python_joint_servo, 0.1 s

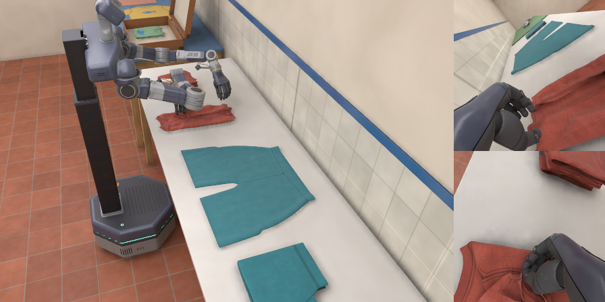R joints 13 76 -98 100 71 -76 22, 338 15 31, -18 -43 -88, 33 82 -47, 0, tips 15 45 122, 21 55 125, 4 55 124, -13 53 122, -28 55 110. L joints 21 67 -67 52 104 -68 -68, 594 19 86, 2 -24 -97, -9 97 -24, 29, tips 15 -25 124, 21 -69 125, 4 -69 125, -13 -69 122, -28 -71 109. Torso joints 541. Base. Camera -24 -1840 1226, 26 74 -62, 95 -33 1
right.servo_j([0.224, 1.326, -1.716, 1.742, 1.245, -1.323, 0.377])
right.gripper.move(0.000)
right.move_thumb(0.015, 0.045, 0.122)
right.move_index(0.021, 0.055, 0.125)
right.move_middle(0.004, 0.055, 0.124)
right.move_ring(-0.013, 0.053, 0.122)
right.move_little(-0.028, 0.055, 0.110)
left.servo_j([0.364, 1.175, -1.177, 0.905, 1.822, -1.187, -1.181])
left.gripper.move(0.029)
left.move_thumb(0.015, -0.025, 0.124)
left.move_index(0.021, -0.069, 0.125)
left.move_middle(0.004, -0.069, 0.125)
left.move_ring(-0.013, -0.069, 0.122)
left.move_little(-0.028, -0.071, 0.109)
torso.move(0.541)
base.move(0.000, 0.000, 0.000)

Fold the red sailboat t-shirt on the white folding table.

right.servo_j([0.221, 1.342, -1.729, 1.742, 1.256, -1.306, 0.382])
right.gripper.move(0.011)
right.move_thumb(0.015, 0.033, 0.125)
right.move_index(0.021, 0.059, 0.126)
right.move_middle(0.004, 0.060, 0.125)
right.move_ring(-0.013, 0.060, 0.122)
right.move_little(-0.028, 0.061, 0.110)
left.servo_j([0.364, 1.176, -1.176, 0.905, 1.823, -1.187, -1.180])
left.move_index(0.021, -0.068, 0.125)
